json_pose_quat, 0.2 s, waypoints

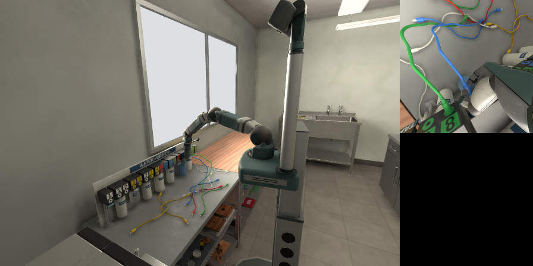R 660 -357 172, 27 -66 -70, -6 72 -69, 0, tips 19 36 105, 19 59 107, 7 45 63. Base. Camera -2 1002 768, 36 -90 -25, -93 -37 -4
{"arm": {"position": [0.660, -0.357, 0.172], "rotation": [0.114, -0.080, 0.920, -0.367], "gripper": 0.000, "thumb": [0.019, 0.036, 0.105], "index": [0.019, 0.059, 0.107], "middle": [0.007, 0.045, 0.063]}, "base": [0.000, 0.000, 0.000]}

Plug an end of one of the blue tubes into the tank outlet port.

{"arm": {"position": [0.669, -0.358, 0.173], "rotation": [0.115, -0.080, 0.919, -0.368], "thumb": [0.021, 0.055, 0.094], "index": [0.022, 0.041, 0.095]}}
